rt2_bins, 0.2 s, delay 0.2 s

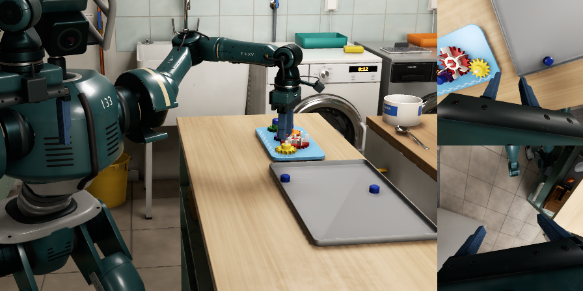R 350 -226 294, 0 0 -100, 0 100 0, 110. L 174 590 102, 0 0 -100, 38 -93 -1, 39. Base. Camera 1223 -627 603, -70 64 -32, 68 74 0

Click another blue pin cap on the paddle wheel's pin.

0 128 128 128 128 128 128 0 147 107 123 128 128 156 165 128 128 128
